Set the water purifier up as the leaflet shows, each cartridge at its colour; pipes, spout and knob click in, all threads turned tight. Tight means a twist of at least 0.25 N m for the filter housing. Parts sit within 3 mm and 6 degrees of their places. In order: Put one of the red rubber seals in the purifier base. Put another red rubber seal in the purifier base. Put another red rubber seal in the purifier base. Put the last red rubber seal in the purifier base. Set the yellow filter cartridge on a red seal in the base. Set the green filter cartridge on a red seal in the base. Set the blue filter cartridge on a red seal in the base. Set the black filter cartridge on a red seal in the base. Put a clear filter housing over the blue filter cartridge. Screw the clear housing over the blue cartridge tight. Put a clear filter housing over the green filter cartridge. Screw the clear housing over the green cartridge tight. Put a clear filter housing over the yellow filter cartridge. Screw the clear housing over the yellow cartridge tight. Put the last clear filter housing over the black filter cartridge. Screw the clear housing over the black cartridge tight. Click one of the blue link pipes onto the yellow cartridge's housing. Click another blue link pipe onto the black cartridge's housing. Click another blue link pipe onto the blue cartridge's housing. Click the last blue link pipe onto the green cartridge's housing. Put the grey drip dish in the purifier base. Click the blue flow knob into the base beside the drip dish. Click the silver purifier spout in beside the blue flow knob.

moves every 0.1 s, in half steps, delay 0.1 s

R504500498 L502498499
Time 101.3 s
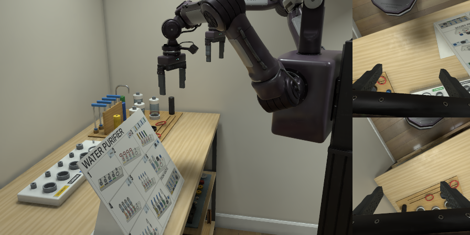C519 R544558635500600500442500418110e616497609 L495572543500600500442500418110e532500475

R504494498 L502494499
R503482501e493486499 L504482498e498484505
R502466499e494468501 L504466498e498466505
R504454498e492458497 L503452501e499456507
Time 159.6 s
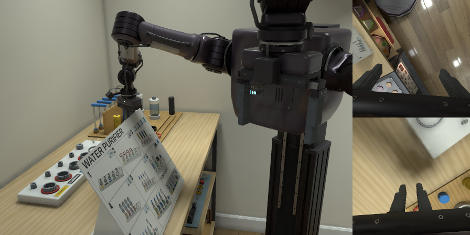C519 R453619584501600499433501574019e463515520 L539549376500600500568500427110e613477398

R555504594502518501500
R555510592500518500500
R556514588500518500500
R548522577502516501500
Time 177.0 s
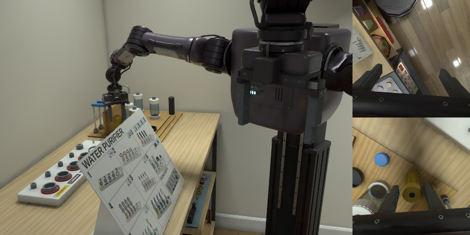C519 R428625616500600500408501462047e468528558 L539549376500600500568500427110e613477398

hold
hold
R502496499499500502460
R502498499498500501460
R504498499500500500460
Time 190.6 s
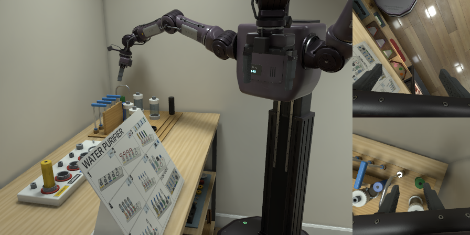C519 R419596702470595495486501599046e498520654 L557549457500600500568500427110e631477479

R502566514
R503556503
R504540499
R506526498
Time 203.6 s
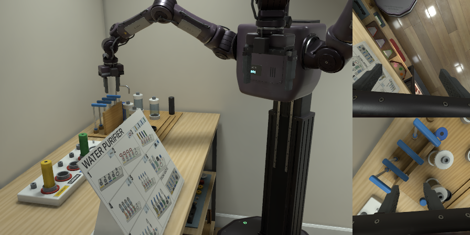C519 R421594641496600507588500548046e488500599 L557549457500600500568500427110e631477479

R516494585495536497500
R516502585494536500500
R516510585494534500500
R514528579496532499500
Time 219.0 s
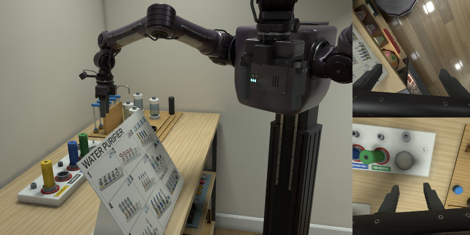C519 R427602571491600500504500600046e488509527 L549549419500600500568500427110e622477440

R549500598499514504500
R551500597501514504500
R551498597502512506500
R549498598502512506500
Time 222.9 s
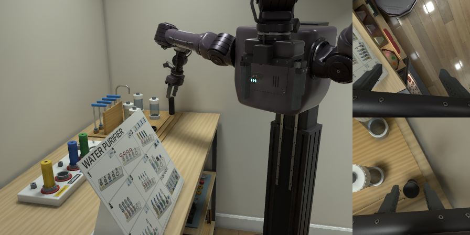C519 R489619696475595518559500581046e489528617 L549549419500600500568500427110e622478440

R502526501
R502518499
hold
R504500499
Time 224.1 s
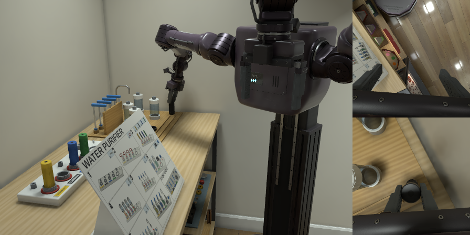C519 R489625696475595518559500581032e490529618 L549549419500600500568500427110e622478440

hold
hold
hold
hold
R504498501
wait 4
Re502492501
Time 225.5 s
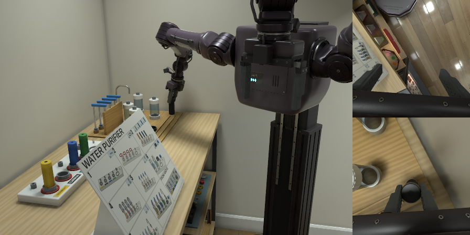C519 R490625696475595518559500581032e492526619 L549549419500600500568500427110e622477440

Re510482505
hold
R501486498
R503466495
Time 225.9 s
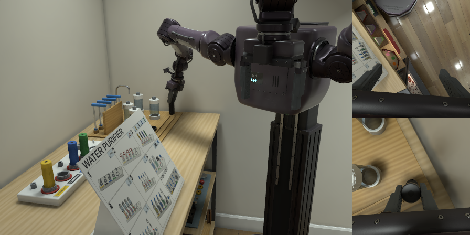C519 R490625696475595518559500581032e493523620 L549549419500600500568500427110e622477440

R497452470500498500500e485462471
R491448438500492500500e477444453
R486450414500490500500
R483456403498488501500
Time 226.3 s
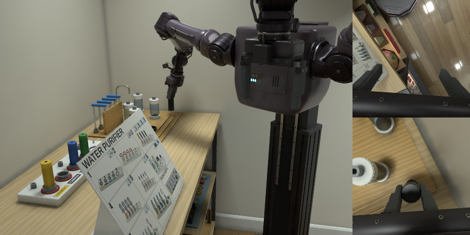C519 R489617689475595518557499582032e490515614 L549549419500600500568500427110e622477440

R481464399498486501500
R480468400498486501500
R477470398498488501500
R477470396498488501500
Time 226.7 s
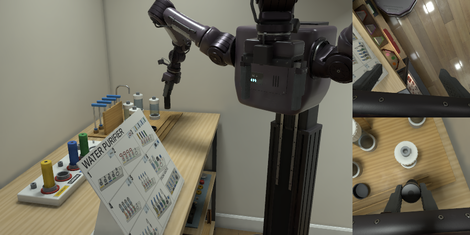C519 R484608667473595516549500587032e486502597 L549549419500600500568500427110e622477440

R475470397500486500500
R473472399500486500500
R471472398498488499500
R469474399498488499500e518470402
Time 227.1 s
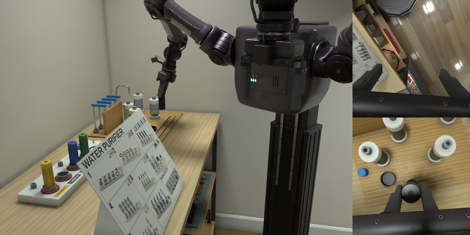C519 R478602645471595513540499592032e485494577 L548549419500600500568500427110e622477440

R469474401500486500500
R468474401500486500500
R465474400498486501500
R463476400498486501500
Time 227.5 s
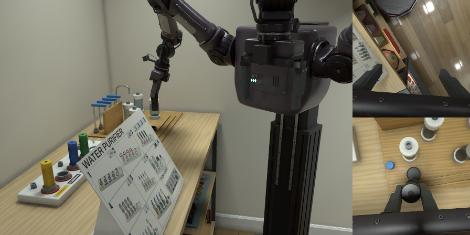C519 R470597622471595510530499595032e490488555 L549549419500600500568500427110e622477440

R462476403498488501500
R460476404498488501500e554494418
R460476404500486500500e557498426
R458476404500486500500e555502433
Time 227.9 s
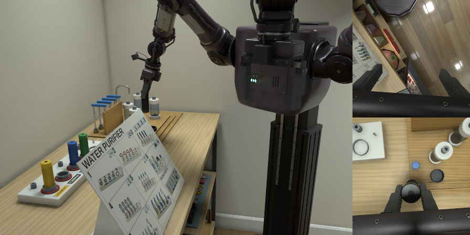C519 R460591598470595506520500598032e503487531 L549549419500600500568500427110e622477440

R454476405500486500500
R452478406498486501500
R451478408499486502500
R449480409499486502500
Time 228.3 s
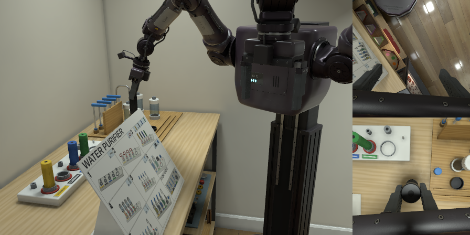C519 R449586576469595503509500600032e513489520 L549549418500600500568500427110e622477440

R448482407500486500500e525506478
R446484408500486500500e520490498
R445486410498486501500e510488505
R444488413498488501500e496502501
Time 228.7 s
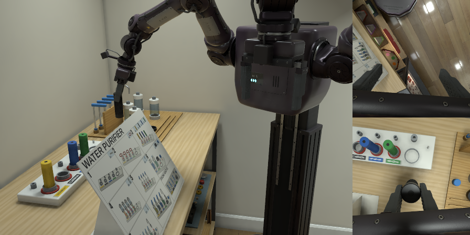C519 R439583558469595500500499600032e517488518 L549549418500600500568500427110e622477440

R441492411500488500500e484512496
R439496412500486500500e476516497
R438502414499486502500e466520500
R438508414499486502500e461532497
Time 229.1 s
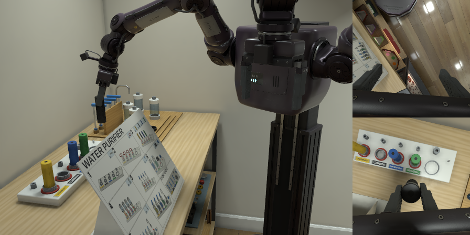C519 R424582536470595497489500599032e513491518 L549549418500600500568500427110e622477440

R437516417498486501500e453540498
R438526421498488501500e445542504
R441538430499488502500e444544509
R447548437499488502500
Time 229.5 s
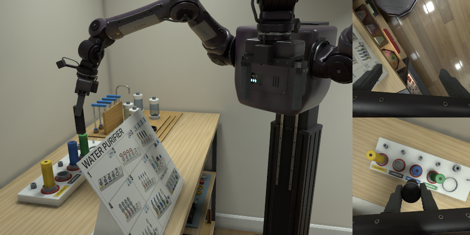C519 R411586519470595494480500598032e505497518 L549549418500600500568500427110e623477440

R455560449501492502500
R462574459500494500500e453580498
R475580472498494501500e460586493
R488576487e472570496
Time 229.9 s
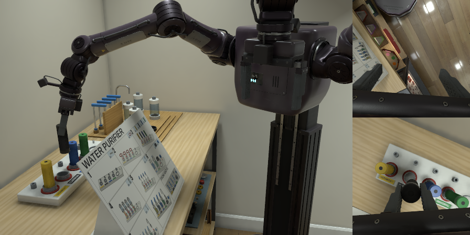C519 R400602506471595492473500596032e493515518 L549549419500600500568500427110e623477440

R497558497
R502538499
R502518501
R503506503
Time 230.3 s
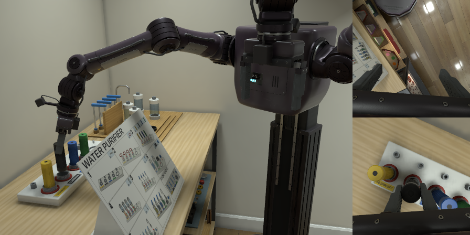C519 R399614504471595491472500596032e491521518 L549549419500600500568500427110e623477440

hold
hold
hold
R502500501
R502504501
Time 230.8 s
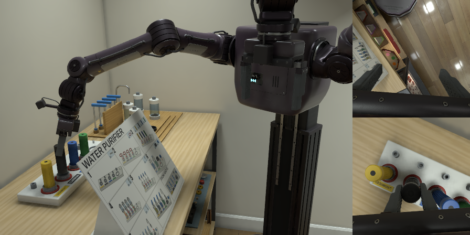C519 R398614504471595491472500596032e490521518 L549549419500600500568500427110e623477440

R502508501
R502508501
R502508501
R502508501
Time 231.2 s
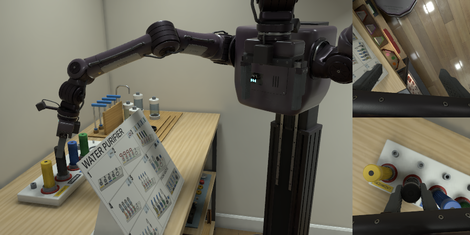C519 R398616504471595491472500596032e490523518 L549549419500600500568500427110e623477440

R502510501
R502510501
R502508501
R502508501
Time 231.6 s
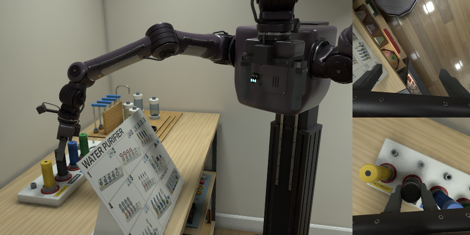C519 R398619504471595491472500596032e490524518 L549549419500600500568500427110e623477440

R502506501
hold
hold
R504500501500500500514
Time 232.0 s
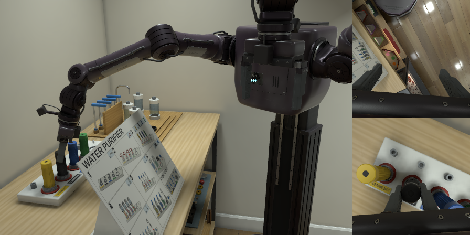C519 R398620504470595491472500596032e489525518 L549549419500600500568500427110e623477440

hold
hold
R502500501
hold
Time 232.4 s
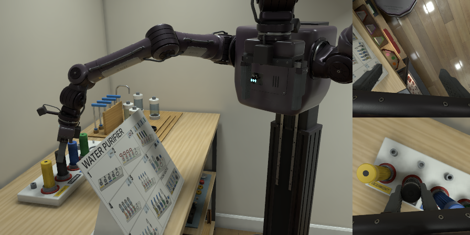C519 R398620504470595491472500596043e490525518 L549549418500600500568500427110e623477440

hold
R502490501
R502472501
R503450503
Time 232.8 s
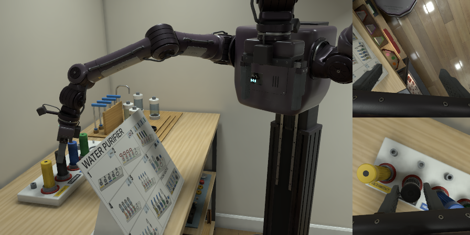C519 R398618504471595491472500596046e490524518 L549549419500600500568500427110e623477440

R508432512500498500500
R515426527502496499500
R525440555501490498500
R534458582501486496503
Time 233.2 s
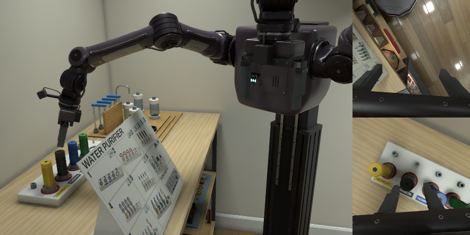C519 R400605509471595491469500595046e493517517 L549549418500600500568500427110e623477440

R538476597503486495500
R541488598503484495507
R541494598502484493500
R541496598502484493505
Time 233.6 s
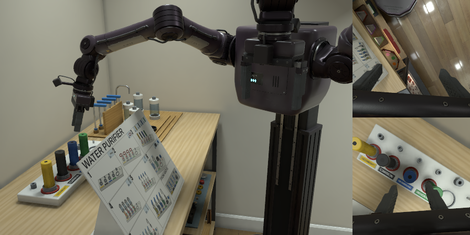C519 R409600530475596489458500591053e495511518 L549549419500600500568500427110e623477440

R541498600503484495500e484490524
R543498600503484495504
R543496600503486495500
R541496598503486495505
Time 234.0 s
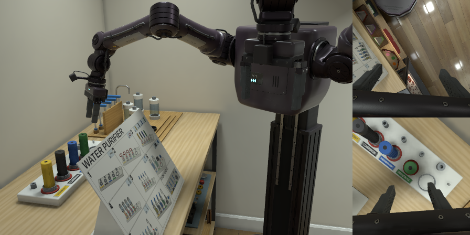C519 R417600551481597488448500585062e492508523 L549549419500600500568500427110e622477440

R541496598503484495500e474496539
R541496600503484497500e477482549
R541496600503484497500e479478555
R543496600505484494500e481478560
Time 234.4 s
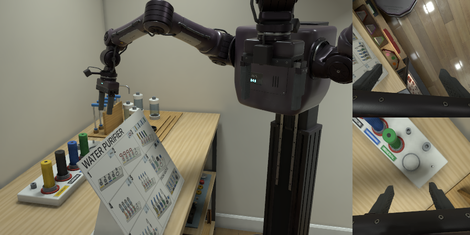C519 R427599576485598488437500577067e485505535 L549549419500600500568500427110e622477440

R543498598505484494500e478490557
R541496598505484496500e480494556
R541496598503486497500e484490564
R543498598503486497500e484496564
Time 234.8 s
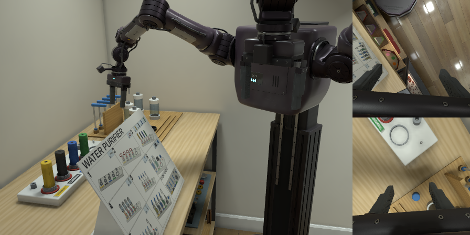C519 R436599598490599489428500569067e481502549 L548549419500600500568500427110e622477440

R543496600505484496500e486500563
R541496600505484496500e491496567
R543498598505484496500e492502569
R543500600505484496500
